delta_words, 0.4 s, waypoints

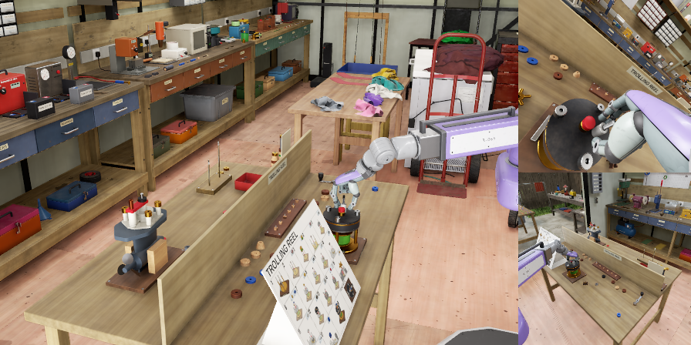R 275 758 1669, 0 100 0, -86 1 51, 29, tips 15 25 122, 23 70 123, 6 69 123, -8 31 74, -18 32 67. Base. Camera 907, 0 36 93, 100 0 0

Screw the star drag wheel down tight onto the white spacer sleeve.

R up 11t500500500m500500500r500501503l501501504 B500500500
